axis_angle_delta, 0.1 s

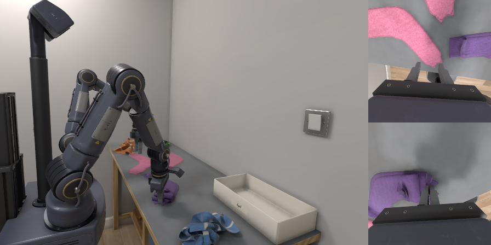R 392 -119 778, 12 16 -98, -59 -78 -20, 3. L 395 279 882, 0 0 -100, 9 -100 0, 46. Base. Camera 94 -906 1231, 44 89 -14, 90 -44 4

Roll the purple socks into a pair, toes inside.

right position: 0.1 0.1 0.1; rotation: -0.58 0.82 0.00 0.6; gripper: 0.0
left position: 0.0 0.0 0.0
base: 0.0 0.0 0.0
